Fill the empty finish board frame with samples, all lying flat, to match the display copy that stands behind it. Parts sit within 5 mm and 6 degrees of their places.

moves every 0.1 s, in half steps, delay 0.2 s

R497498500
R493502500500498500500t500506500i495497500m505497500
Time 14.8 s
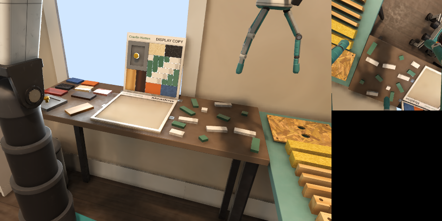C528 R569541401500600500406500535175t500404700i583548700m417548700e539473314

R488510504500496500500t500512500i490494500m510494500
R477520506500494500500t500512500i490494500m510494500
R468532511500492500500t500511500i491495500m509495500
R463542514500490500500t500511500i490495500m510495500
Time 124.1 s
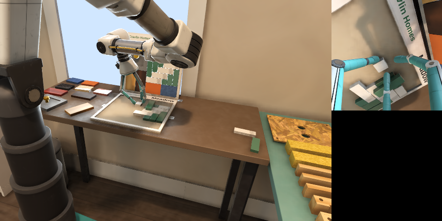C528 R476614485530595501592471526037t500475700i521512699m478513699e515537418

R494482499
R499470498
R507466493500498500500t500497500i503502500m497501500
R524464483500496503500t500493500i507504500m493504500
R542466470496494505500t500493500e552472463
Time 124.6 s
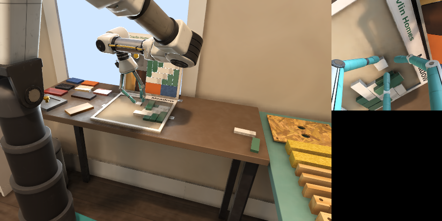C528 R476611485530595501592471526037t500474700i521512699m478513699e516535418

R568476454497494507500e567468439
R587488443497492507500e578466420
R600498433497492507500
R606500429496492508500
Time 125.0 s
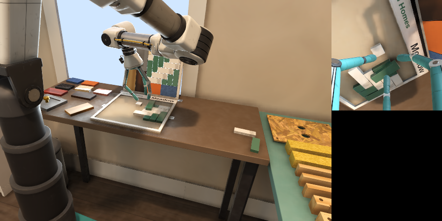C528 R484606479527596501592474530053t500467700i528516699m472516700e527530408

R610500426496492508500
R610500426497492507500
R610498426497492507500e557444388
R610500426497492507500e550438391
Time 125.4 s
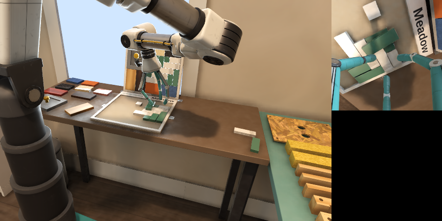C528 R504606467522598501591479535053t500467700i528516699m471516700e540524388

R609498429497490507500
R609500429497490507500
R610498426499492508500
R610498426499492508500
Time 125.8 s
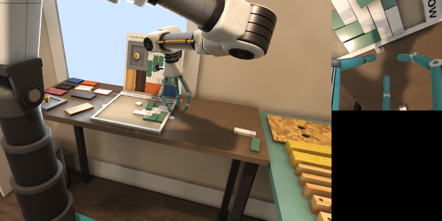C528 R524607453518598501590484540053t500467700i528516699m471516700e548513369

R610500426497492507500
R609500429497492507500
R611500428497492507500
R610498426500492507500
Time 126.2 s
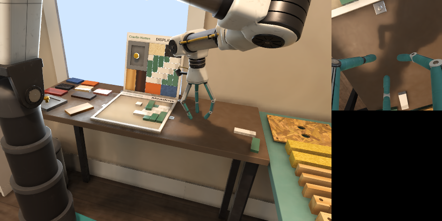C528 R544607440513599500588489545053t500467700i528516699m471516700e550503353

R610498426500492507500
R608498428500492507500
R605498430497490507500
R598500435497490507500
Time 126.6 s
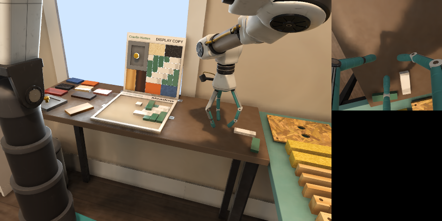C528 R565608427508600501586493550053t500467700i528516699m471516700e550495343

R584508445500492507500
R568516454500492507500
R548518468499492506500
R531514478500494503500
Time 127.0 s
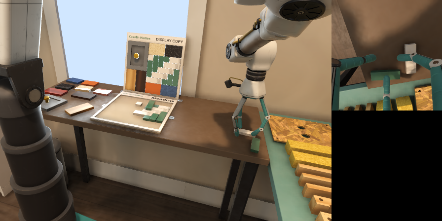C528 R582609416502600500584498555053t500467700i528516699m471516700e549492340

R513506488
R504500495500498500500
hold
hold
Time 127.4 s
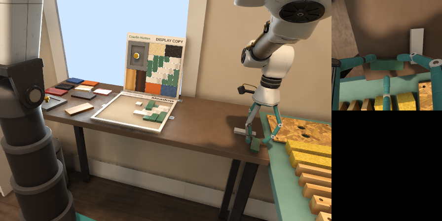C528 R588612412500600500582500558053t500467700i528516699m471516700e550493340

hold
R499508498
R500520500
R500526500
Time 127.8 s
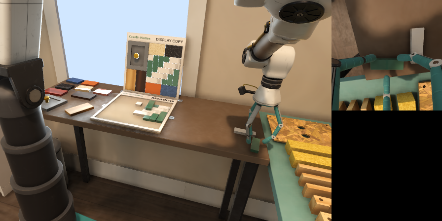C528 R588612412500600500582500558053t500467700i528516699m471516700e550493341

R500522500
R496516498
R496510498
hold
